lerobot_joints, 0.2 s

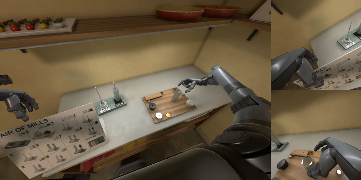R joints 22 70 -18 47 129 -77 -23, 511 -536 152, -12 75 -65, 99 6 -12, 41, tips 17 7 124, 27 85 125, 6 44 75, -13 40 67. L joints 57 115 -55 114 -79 72 -146, 433 356 337, -34 -9 -94, -90 -26 35, 59, tips 17 -9 124, 27 -85 125, 6 -85 125, -16 -85 121. Torso joints 774. Base. Head -16 47. Camera 127 -22 679, 66 -19 -73, -28 -96 0
{"right_j1.pos": 22.2, "right_j2.pos": 70.2, "right_j3.pos": -17.7, "right_j4.pos": 47.0, "right_j5.pos": 129.2, "right_j6.pos": -77.4, "right_j7.pos": -22.8, "right_grip.pos": 43, "right_thumb_x.pos": 16.7, "right_thumb_y.pos": 7.2, "right_thumb_z.pos": 123.7, "right_index_x.pos": 27.1, "right_index_y.pos": 85.3, "right_index_z.pos": 125.1, "right_middle_x.pos": 5.6, "right_middle_y.pos": 43.7, "right_middle_z.pos": 74.6, "right_ring_x.pos": -13.1, "right_ring_y.pos": 40.1, "right_ring_z.pos": 66.7, "left_j1.pos": 56.6, "left_j2.pos": 115.0, "left_j3.pos": -54.6, "left_j4.pos": 113.8, "left_j5.pos": -78.6, "left_j6.pos": 71.7, "left_j7.pos": -145.5, "left_grip.pos": 62, "left_thumb_x.pos": 16.6, "left_thumb_y.pos": -8.8, "left_thumb_z.pos": 123.9, "left_index_x.pos": 27.0, "left_index_y.pos": -84.5, "left_index_z.pos": 124.8, "left_middle_x.pos": 5.6, "left_middle_y.pos": -84.9, "left_middle_z.pos": 124.6, "left_ring_x.pos": -16.0, "left_ring_y.pos": -85.0, "left_ring_z.pos": 120.7, "t1.pos": 774.0, "forward.pos": 0.0, "left.pos": 0.0, "turn_left.pos": 0.0, "pan.pos": -16.0, "tilt.pos": 47.0}

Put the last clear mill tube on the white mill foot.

{"right_j1.pos": 20.3, "right_j2.pos": 70.5, "right_j3.pos": -18.0, "right_j4.pos": 49.8, "right_j5.pos": 130.3, "right_j6.pos": -75.2, "right_j7.pos": -22.5, "right_grip.pos": 38, "right_thumb_x.pos": 16.7, "right_thumb_y.pos": 10.2, "right_thumb_z.pos": 123.7, "right_index_x.pos": 27.1, "right_index_y.pos": 81.8, "right_index_z.pos": 125.1, "right_middle_x.pos": 5.6, "right_middle_y.pos": 43.7, "right_middle_z.pos": 74.7, "right_ring_x.pos": -13.1, "right_ring_y.pos": 40.1, "right_ring_z.pos": 66.8, "left_j1.pos": 56.5, "left_j2.pos": 115.1, "left_j3.pos": -54.8, "left_j4.pos": 113.9, "left_j5.pos": -78.7, "left_j6.pos": 71.4, "left_j7.pos": -145.5, "left_grip.pos": 62, "left_thumb_x.pos": 16.7, "left_thumb_y.pos": -8.5, "left_thumb_z.pos": 123.8, "left_index_x.pos": 27.1, "left_index_y.pos": -84.7, "left_index_z.pos": 124.8, "left_middle_x.pos": 5.6, "left_middle_y.pos": -85.1, "left_middle_z.pos": 124.7, "left_ring_x.pos": -16.1, "left_ring_y.pos": -85.2, "left_ring_z.pos": 120.7, "t1.pos": 775.5, "forward.pos": 0.1, "left.pos": 0.0, "turn_left.pos": 0.0, "pan.pos": -16.0, "tilt.pos": 47.0}
